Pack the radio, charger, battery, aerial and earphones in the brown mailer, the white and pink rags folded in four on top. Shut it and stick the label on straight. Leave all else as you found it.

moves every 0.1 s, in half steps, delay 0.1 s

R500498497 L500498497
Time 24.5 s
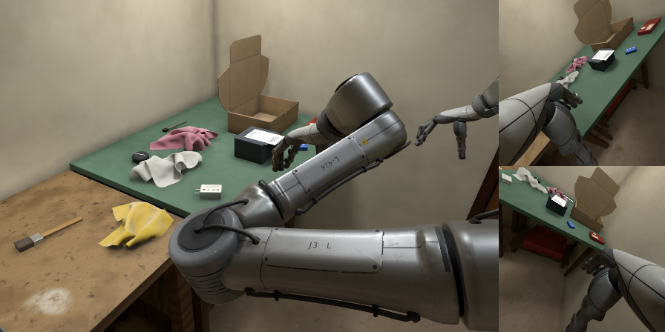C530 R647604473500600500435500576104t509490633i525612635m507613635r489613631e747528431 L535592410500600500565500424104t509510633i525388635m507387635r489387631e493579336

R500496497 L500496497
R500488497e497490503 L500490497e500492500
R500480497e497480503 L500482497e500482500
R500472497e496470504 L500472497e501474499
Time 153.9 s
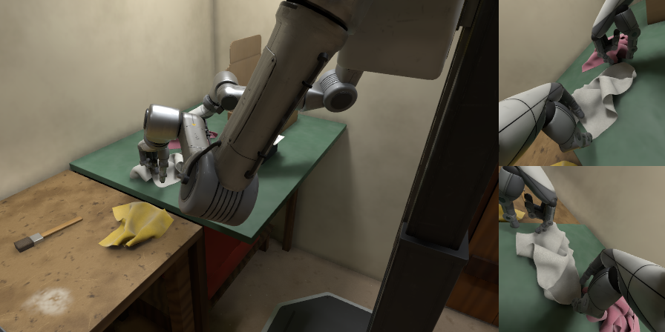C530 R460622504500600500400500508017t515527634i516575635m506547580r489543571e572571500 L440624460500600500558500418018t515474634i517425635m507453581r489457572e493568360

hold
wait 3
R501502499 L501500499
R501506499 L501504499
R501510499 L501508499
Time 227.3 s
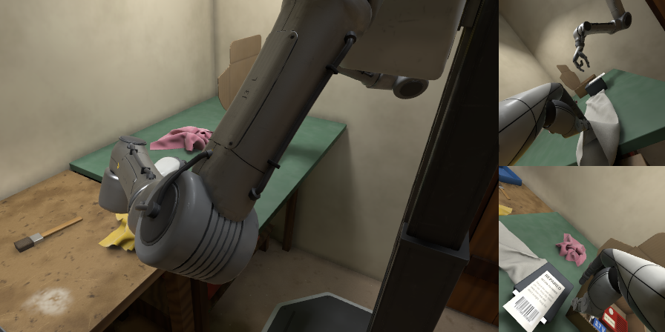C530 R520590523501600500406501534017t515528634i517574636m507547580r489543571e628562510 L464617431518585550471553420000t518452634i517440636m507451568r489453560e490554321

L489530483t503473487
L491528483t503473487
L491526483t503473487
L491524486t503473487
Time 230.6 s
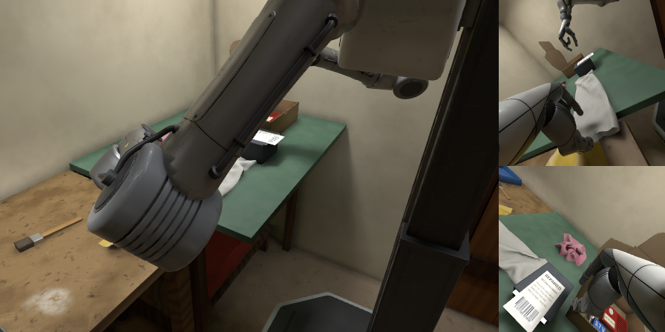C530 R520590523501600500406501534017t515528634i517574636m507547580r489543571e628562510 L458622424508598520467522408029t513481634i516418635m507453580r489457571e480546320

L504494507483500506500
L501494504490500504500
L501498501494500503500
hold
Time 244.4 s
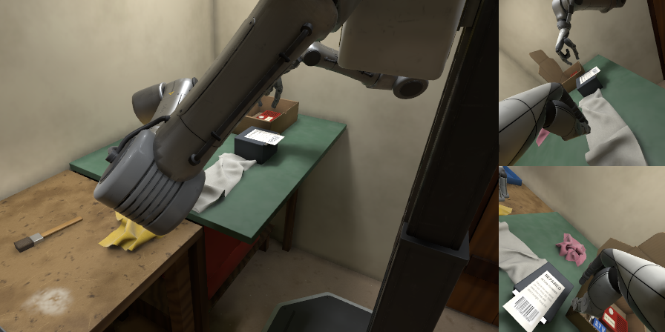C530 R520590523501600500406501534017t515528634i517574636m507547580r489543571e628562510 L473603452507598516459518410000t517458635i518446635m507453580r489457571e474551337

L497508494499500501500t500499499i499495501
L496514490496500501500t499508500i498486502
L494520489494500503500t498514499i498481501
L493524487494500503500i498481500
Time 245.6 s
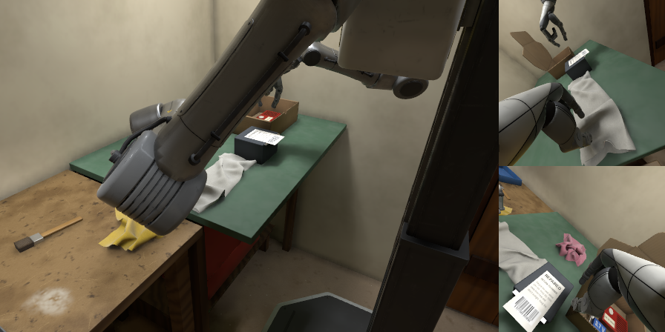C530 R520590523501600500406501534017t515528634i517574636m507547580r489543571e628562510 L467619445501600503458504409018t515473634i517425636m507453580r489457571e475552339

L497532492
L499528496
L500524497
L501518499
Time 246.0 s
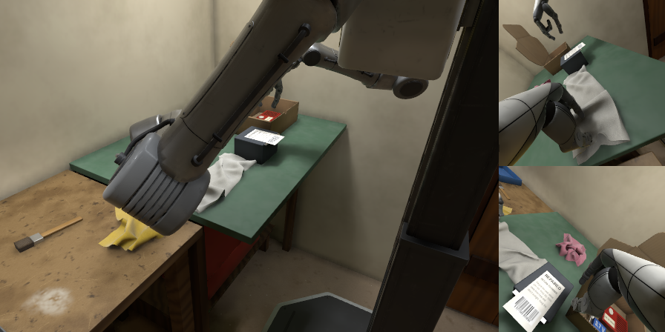C530 R520590523501600500406501534017t515528634i517574636m507547580r489543571e628562510 L466626444501600502459503409018t515473634i517425636m507453580r489457571e476554340

L503512500
L501506499
hold
hold
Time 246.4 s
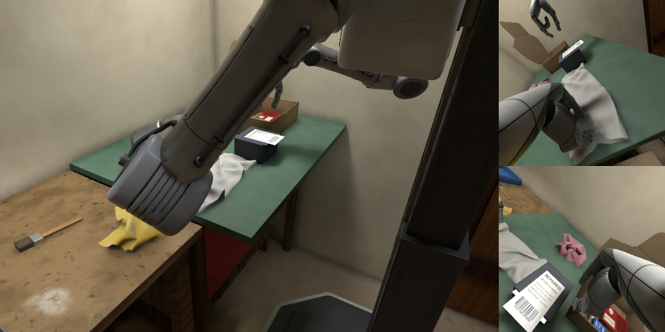C530 R520590523501600500406501534017t515528634i517574636m507547580r489543571e628562510 L466628444501600502458503409018t515473634i517425636m507453580r489457571e476554341

hold
L501500499
hold
L501502499
L501502499
L501502499
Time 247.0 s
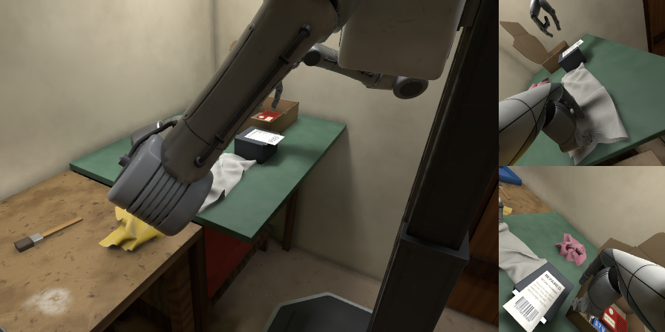C530 R520590523501600500406501534017t515528634i517574636m507547580r489543571e628562510 L466628444501600502459503409018t515473634i517425636m507453580r489457571e476554341

L501502499
L501504499
hold
L503502497
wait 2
Li499501499
Li499502499
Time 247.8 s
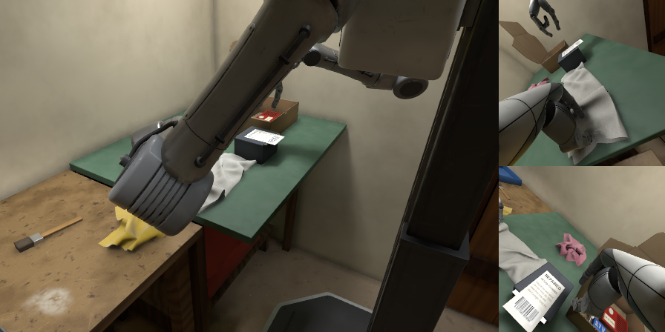C530 R520590523501600500406501534017t515528634i517574636m507547580r489543571e628562510 L466629444501600502458502409017t515473634i516426635m507453580r489457571e477554341

Lt501496500i500505500
hold
hold
Lt500496500i500505500
Li500506500
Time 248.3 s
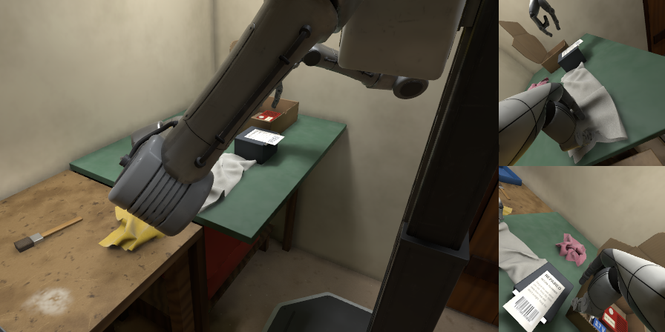C530 R520590523501600500406501534017t515528634i517574636m507547580r489543571e628562510 L466629444501600502458502409013t515471634i517430636m507453580r489457571e477554341

Lt500496500
Lt501496500i501506500
Lt501495500i501506500
Li501506500
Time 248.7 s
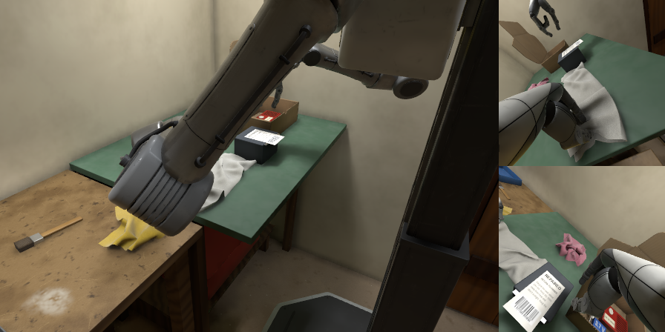C530 R520590523501600500406501534017t515528634i517574636m507547580r489543571e628562510 L466629444501600502458502409007t516468634i517436636m507453580r489457571e477554341

Lt501495500i501506500
Lt501495500i501507499
L501502499t501494500i501507499
Lt500498500i501508498
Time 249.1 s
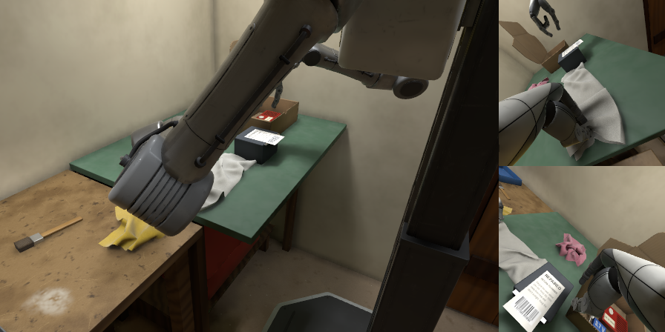C530 R520590523501600500406501534017t515528634i517574636m507547580r489543571e628562510 L466629444501600502458502409000t516464635i518443636m507453580r489457571e477554341

Lt501488496i502513495m500500499r500500499
Lt503477491i504522490m500500496r500500497
L501500499t504469487i506528485
Lt503470488m500500496r500500497
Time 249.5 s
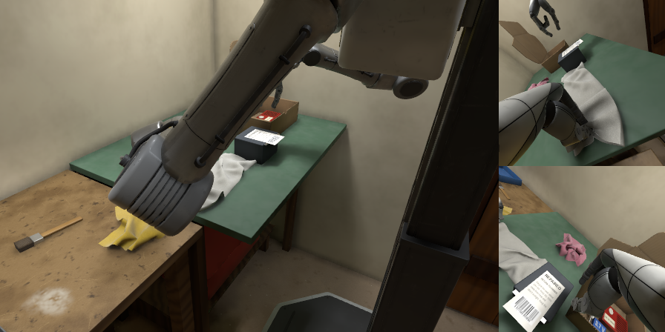C530 R520590523501600500406501534017t515528634i517574636m507547580r489543571e628562510 L466629444501600502458502409000t516462634i518447635m507453577r489456568e477554341

Lt504470488m500500497r500500497
Lt503470488m500500497r500500497
Lt503470488m500500497r500499497
L501498499t503471488m500500497r500499497
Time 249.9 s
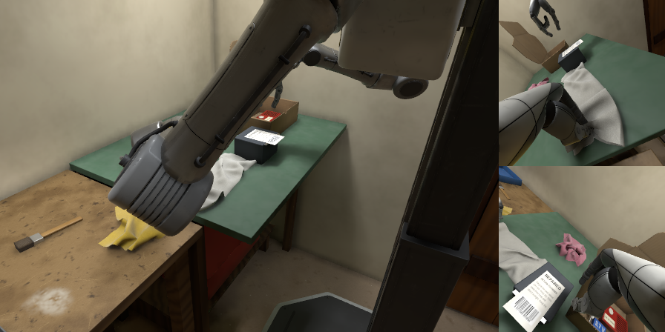C530 R520590523501600500406501534017t515528634i517574636m507547580r489543571e628562510 L466629444501600502458503409000t516462634i518447635m507453573r489456565e477554341

Lt503471488m500500497r500499497
L503496500t503471488m500500497r500499497
L503492500t503471488m500500497
L503488500t503471488m500499498r500499498
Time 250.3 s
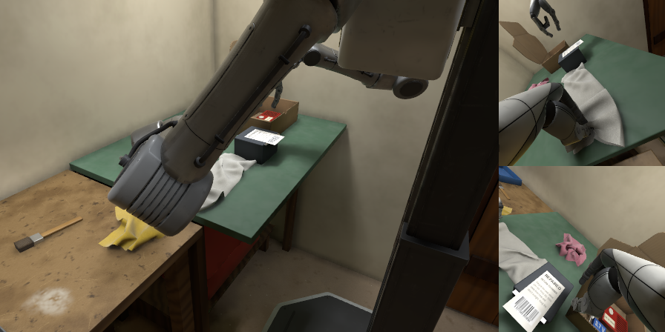C530 R520590523501600500406501534017t515528634i517574636m507547580r489543571e628562510 L466628444501600502458503409000t516462634i518447635m507453570r489455561e476554340

L503484500t503471488m500499498r500499499
L501482501t503471488m500499499
L501480501t503471488
L503480500t503471488
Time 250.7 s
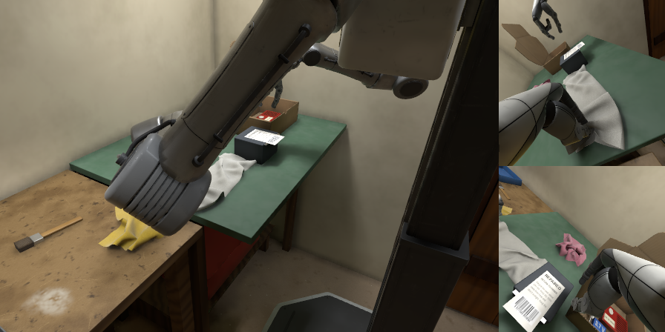C530 R520590523501600500406501534017t515528634i517574636m507547580r489543571e628562510 L466625444501600502459503409000t516462634i518447635m507452568r489454560e476554340

L503480500t503471488
L501480501t503471488
L501480501t503471488
L503480500t503471488
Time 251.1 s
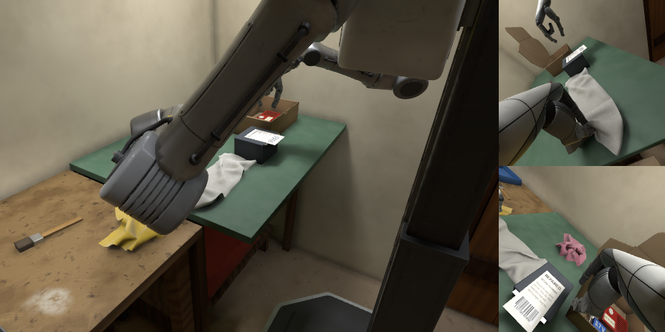C530 R520590523501600500406501534017t515528634i517574636m507547580r489543571e628562510 L467620444501600502458503409000t516462634i518447635m507452568r489454560e475552339

L503482500t503471488
L500484500t503471488
L500486500t503471488
L503490500t503471488
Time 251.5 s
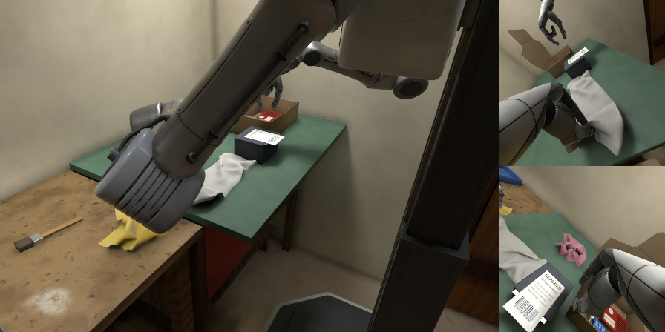C530 R520590523501600500406501534017t515528634i517574636m507547580r489543571e628562510 L467617445501600502459503409000t516462634i518447635m507452568r489454560e474552339

L503494500t503471488
L501496499t503471488
Lt503471488
Lt503471488
Lt503471488
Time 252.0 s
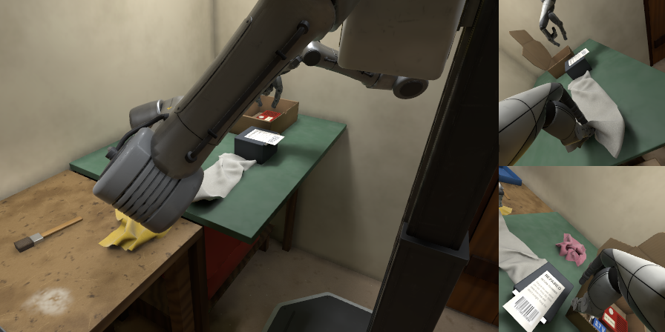C530 R520590523501600500406501534017t515528634i517574636m507547580r489543571e628562510 L467616445501600502459503409000t516462634i518447635m507452568r489454560e474551338

Lt503471488
Lt503471488
L500498497t503471488
L497500492t503471488
L494500483t503471488
L491500477501500499500t503471488
L488500472t503471488
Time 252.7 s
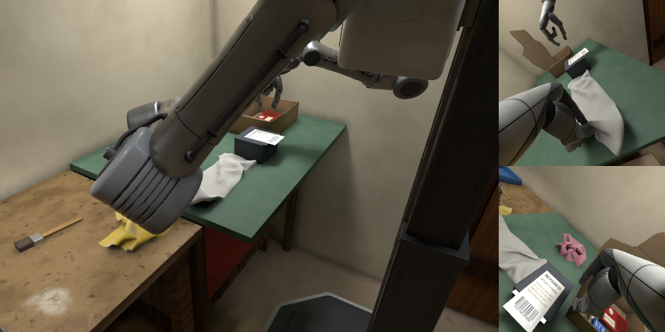C530 R520590523501600500406501534017t515528634i517574636m507547580r489543571e628562510 L465616442502600503459503409000t517462634i518447635m507452568r489454560e473550336

L484502468503500500500t503471488
L483502466t503471488
L484502465501500499500t503471488
L486502466t503471488
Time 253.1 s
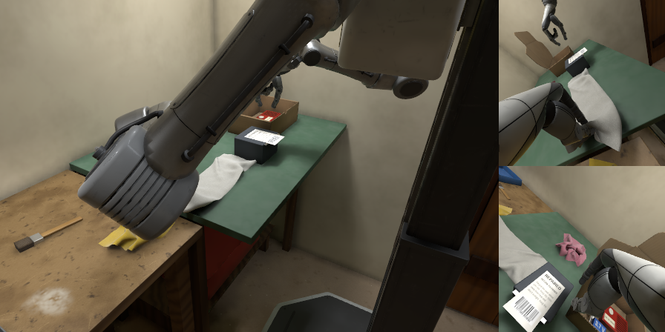C530 R520590523501600500406501534017t515528634i517574636m507547580r489543571e628562510 L462617435502600504458505409000t517462634i518447635m507452568r489454560e473547330

L483502466501500499500t503471488
L483502466503500500500t503471488
L484502465503500500500t503471488
L486502466501500499500t503471488
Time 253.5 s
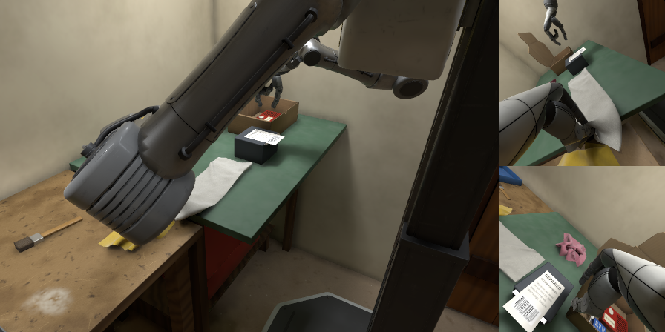C530 R520590523501600500406501534017t515528634i517574636m507547580r489543571e628562510 L458618428502600506458506409000t517462634i518447635m507452568r489454560e473544326

L484502468501500499500t503471488
L486502469t503471488
L487500470501500499500t503471488
L491500477t503471488
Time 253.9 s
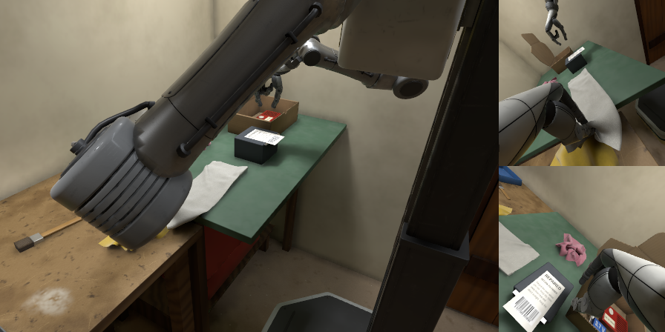C530 R520590523501600500406501534017t515528634i517574636m507547580r489543571e628562510 L454618421503600507459508409000t517462634i518447635m507452568r489454560e473541321

L493500484t503471488
L496498490t503471488
Lt503471488
Lt503471488
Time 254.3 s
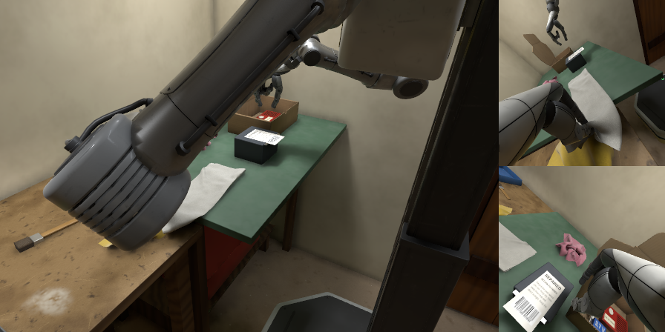C530 R520590523501600500406501534017t515528634i517574636m507547580r489543571e628562510 L453619418504600507459508409000t517462634i518447635m507452568r489454560e473540320

Lt503471488
Lt503471488
Lt503471488
Lt503471488
Lt503471488
Lt503471488
L504494504499500501500t503471488
L506486508497500503500t503471488
L507478513492500506500t503471488
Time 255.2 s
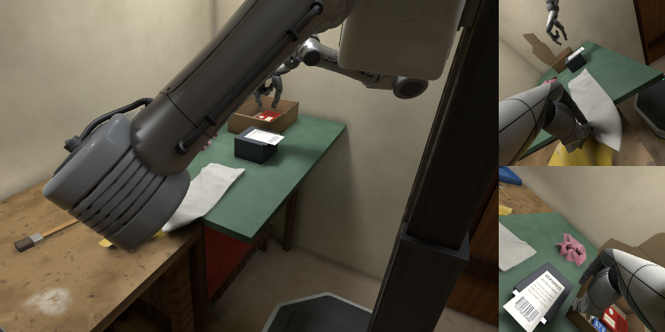C530 R520590523501600500406501534017t515528634i517574636m507547580r489543571e628562510 L453617419503600506459507409000t517462634i518447635m507452568r489454560e473540320

L511474517489500506500t503471488
L514468523486500506500t503471488
L514466525484500507500t503471488
L514466528484500507500t503471488
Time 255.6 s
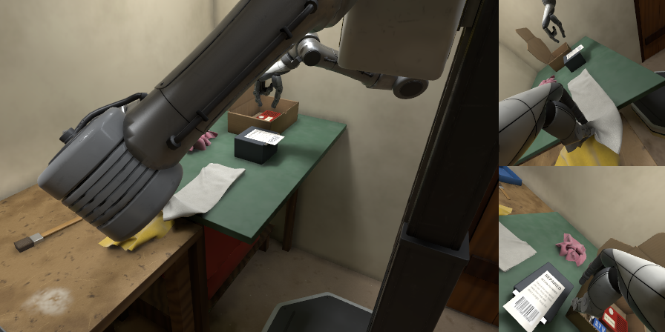C530 R520590523501600500406501534017t515528634i517574636m507547580r489543571e628562510 L455611424498600496459495409000t517462634i518447635m507452568r489454560e470539324

L517468528484500507500t503471488
L519472532484502507500t503471488
L520476534484502507500t503471488
L521480535484500507500t503471488
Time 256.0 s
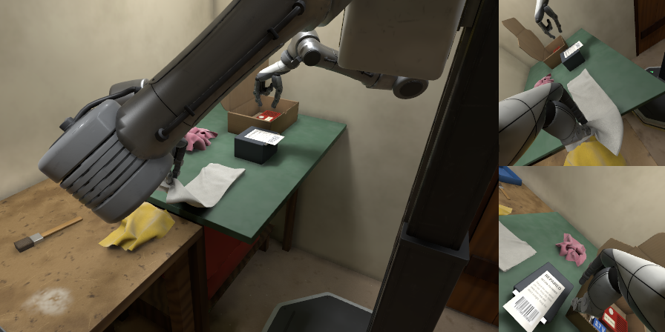C530 R520590523501600500406501534017t515528634i517574636m507547580r489543571e628562510 L459605430493598484459482411000t517462634i518447635m507452568r489454560e466540332

L520482537487500507500t503471488
L522482538489500506500t503471488
L522484538487500504500t503471488
L522484538487500507500t503471488
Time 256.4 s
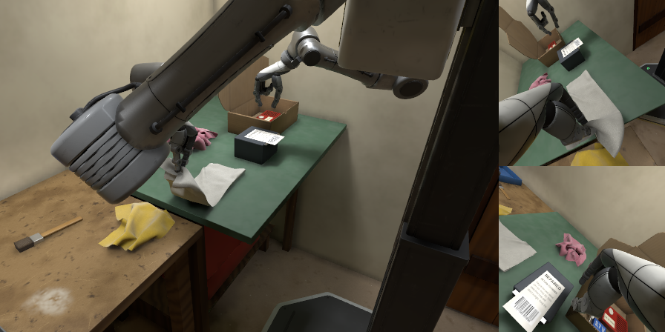C530 R520590523501600500406501534017t515528634i517574636m507547580r489543571e628562510 L463602438488596474460472413000t516462634i518447635m507452568r489454560e463542344

L522484538487500507500t503471488
L522486538486500506500t503471488
L522490538486500506500t503471488
L522496538489500506500t503471488
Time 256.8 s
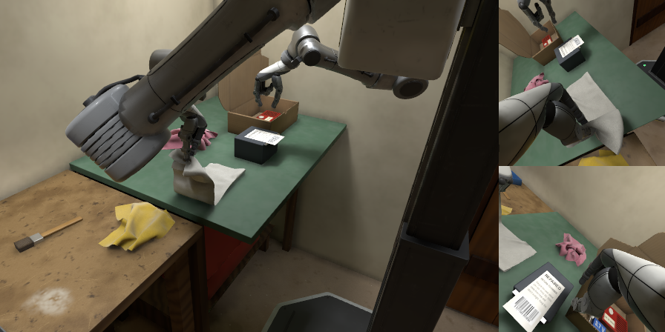C530 R520590523501600500406501534017t515528634i517574636m507547580r489543571e628562510 L467599446484593466461462416000t516462634i518447635m507452568r489454560e461543354

L523500539489500506500t503471488
L522504538489500506500t503471488
L520508537492500506500t503471488
L520514537492500506500t503471488
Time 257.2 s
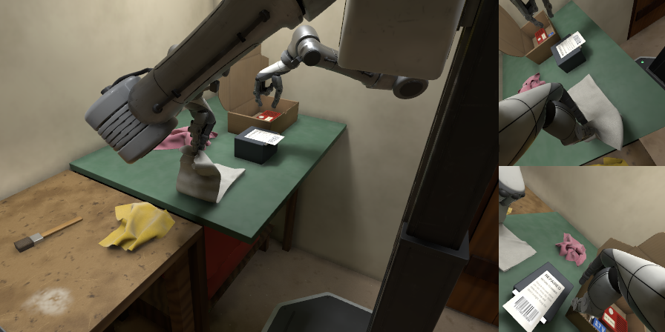C530 R520590523501600500406501534017t515528634i517574636m507547580r489543571e628562510 L471600454481588458463453420000t516462634i518447635m507452568r489454560e461544368

L521516535490502504500t503471488
L520516534490500504500t503471488
L520514534492500506500t503471488
L520516534492500506500t503471488
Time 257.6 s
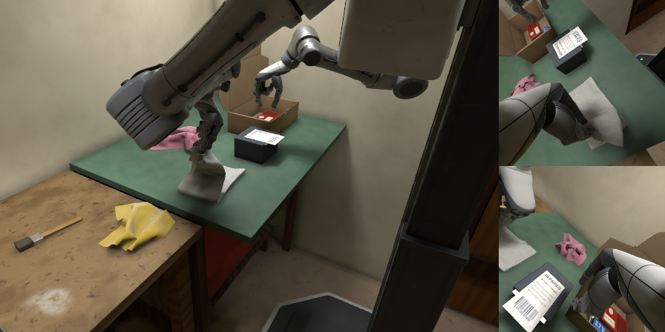C530 R520590523501600500406501534017t515528634i517574636m507547580r489543571e628562510 L475604463477583450465445424000t516462634i518447635m507452568r489454560e464545384

L520518534492500506500t503471488
L517520534493500504500t503471488
L517522531494500503500t503471488
L517526528496502501500t503471488
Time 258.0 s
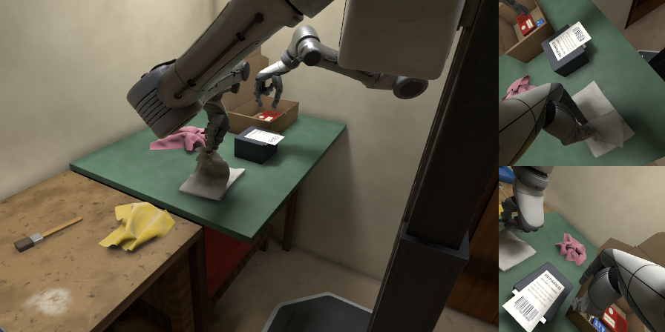C530 R520590523501600500406501534017t515528634i517574636m507547580r489543571e628562510 L479609470475579444467439428000t517462634i518447635m507452568r489454560e469546396

L514528525497502503500t503471488
L514530523t503471488
L514530520t503471488
L511528517500500500500t503471488
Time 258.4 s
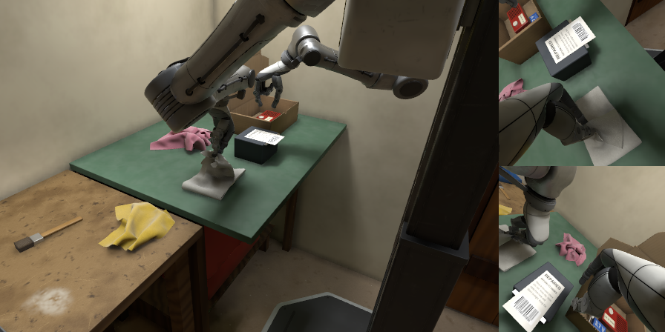C530 R520590523501600500406501534017t515528634i517574636m507547580r489543571e628562510 L482615476474578443467437429000t517462634i518447635m507452568r489454560e474547403

L510524515499500501500t503471488
L509518511t503471488
L504510507t503471488
L501504501t503471488
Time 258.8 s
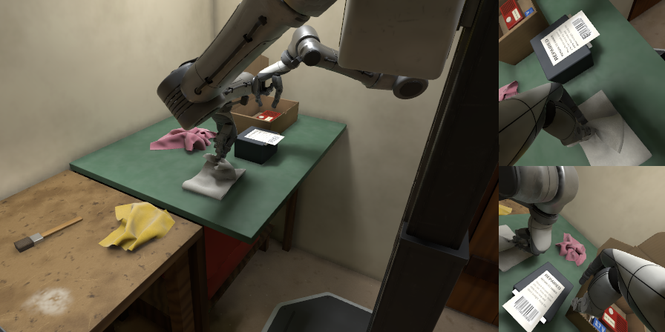C530 R520590523501600500406501534017t515528634i517574636m507547580r489543571e628562510 L484620479473577442468436430000t517462634i518447635m507452568r489454560e477547407

Lt503471488
Lt503471488
Lt503471488
Lt503471488
Lt503471488
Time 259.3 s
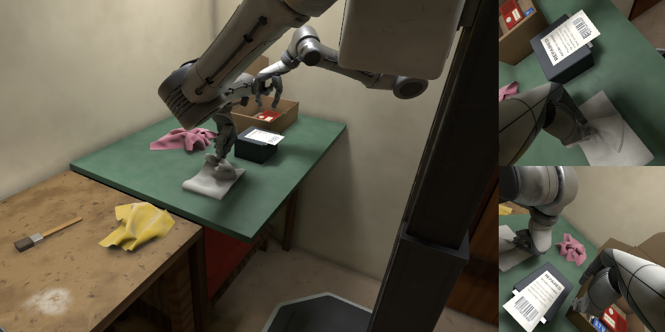C530 R520590523501600500406501534017t515528634i517574636m507547580r489543571e628562510 L483620479473577442468436430000t517462634i518447635m507452568r489454560e477547407

Lt503471488
Lt503471488
Lt503471488
Lt503471488
Lt503471488
Lt503471488
Lt503471488
Lt503471488
Lt503471488
Lt503471488
L503502500499500501500t503471488
L506510508494500503500t503471488
L509514511492500503500t503471488
L507508507t503471488
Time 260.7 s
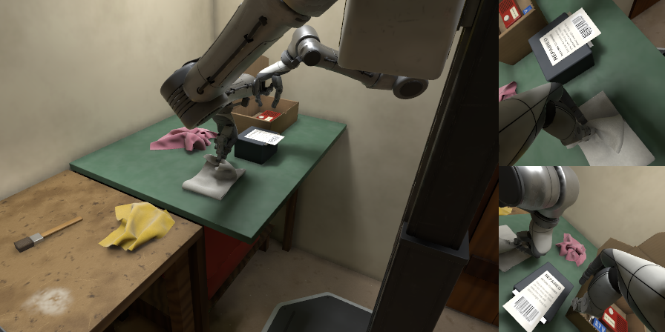C530 R520590523501600500406501534017t515528634i517574636m507547580r489543571e628562510 L484622481472575440469434432000t517462634i518447635m507452568r489454560e480547412

Lt503471488
Lt503471488
Lt503471488
Lt503472488i505527486
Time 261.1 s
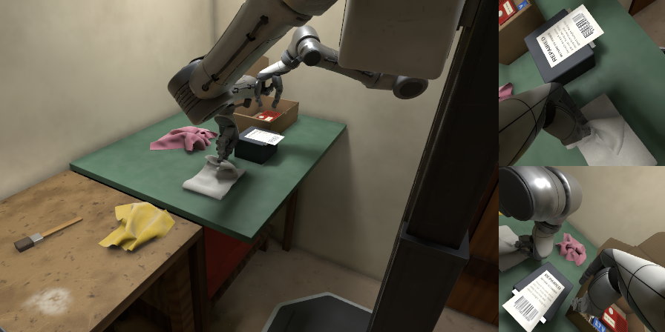C530 R520590523501600500406501534017t515528634i517574636m507547580r489543571e628562510 L485623481472574439469433433000t517462634i518447635m507452568r489454560e480547412

Lt502482493i503515493m500501503r500501503
Lt499499498i499493500m500502508r500501506
Lt498511500i497477502m500500509r500502510
Lt498513500i498478500m500499508r500502508
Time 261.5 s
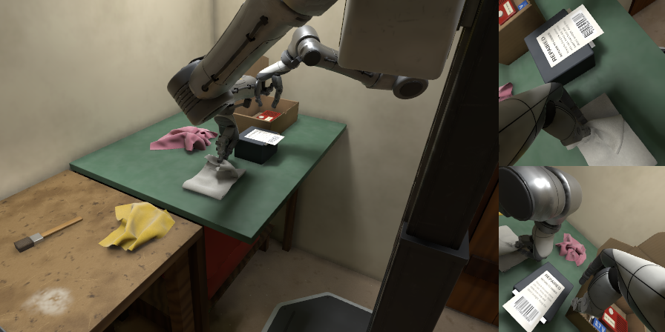C530 R520590523501600500406501534017t515528634i517574636m507547580r489543571e628562510 L485623481472574439469433433000t517461633i518444635m507453573r489455564e480547412

Lt498513501i499483500m500500502
Lt499505500i500495499m500500502
Li499500500m500500502
Lt500499500i500501500
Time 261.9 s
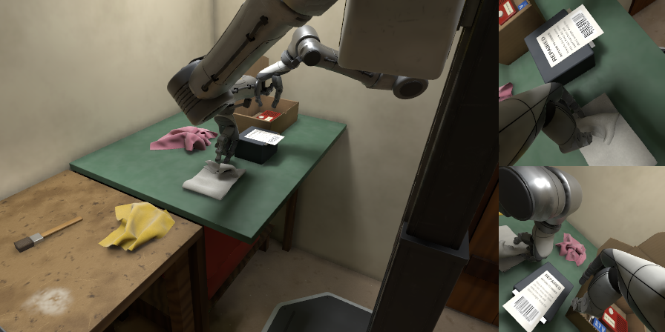C530 R520590523501600500406501534017t515528634i517574636m507547580r489543571e628562510 L485623481472574439469433433020t515474634i516424635m507453578r489457571e480547412

Lm500500502
hold
Li500501500
hold
L501496499
L501488501503498500500
L504480504506498497500
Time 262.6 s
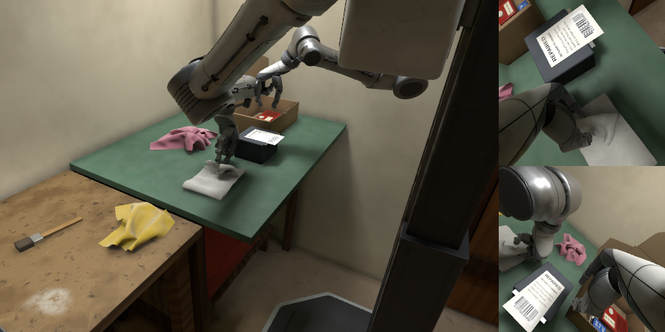C530 R520590523501600500406501534017t515528634i517574636m507547580r489543571e628562510 L485622481472574439469433433018t515473634i516425635m507453580r489457571e480547412

L506470506508500497500
L504458507510500496500
L501448504511500494500
L499446499514498494500
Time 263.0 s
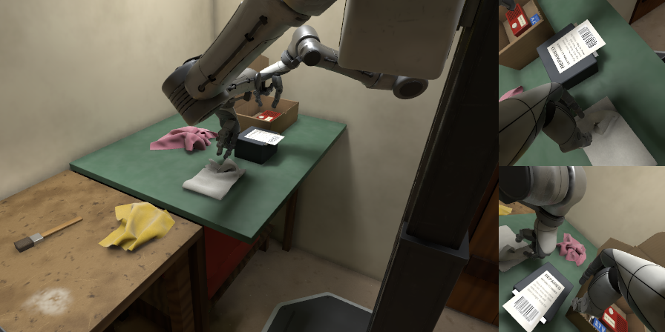C530 R520590523501600500406501534017t515528634i517574636m507547580r489543571e628562510 L486616483474578443468438429018t515473634i516425635m507453580r489457571e478546410

L491458492517492494500
L487470485520484494500
L484472476521482496500
R500498497501500501500 L480472469521482496500
